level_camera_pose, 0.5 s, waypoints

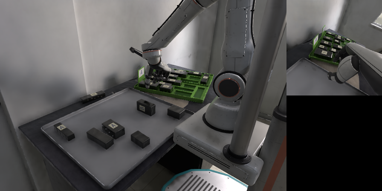R 45 469 1049, -20 96 20, 58 -4 81, 30, tips 21 31 177, 22 103 178, 9 62 105, -14 57 94, -30 55 85. Camera 573, 0 46 89, 100 0 0
R511617512480596520558496581030t500500500i500500500m500500500r500500500l500500500

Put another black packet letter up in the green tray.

R503620474471592525565500576030m500500499l501500499
